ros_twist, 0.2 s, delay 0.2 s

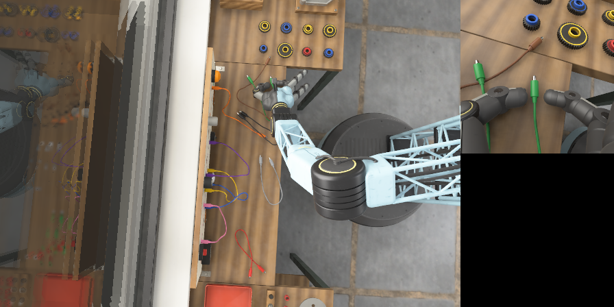R 629 -287 9, 6 -71 -70, -98 -17 10, 21, tips 0 -25 157, 30 121 160, 0 19 160, -30 124 157. Base. Camera 793 118 1467, 0 -9 -100, -100 -3 1

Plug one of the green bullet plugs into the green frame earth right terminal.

twist: {linear: {x: 0.006, y: -0.005, z: -0.012}, angular: {x: 0.00, y: 0.03, z: 0.02}}
gripper: {position: 0.022}
thumb: {thumb_x: 0.000, thumb_y: 0.008, thumb_z: 0.003}
index: {index_x: 0.000, index_y: -0.008, index_z: 0.002}
middle: {middle_x: 0.000, middle_y: -0.008, middle_z: -0.003}
ring: {ring_x: 0.000, ring_y: 0.000, ring_z: 0.000}
cmd_vel: {linear: {x: 0.000, y: 0.000}, angular: {z: 0.00}}
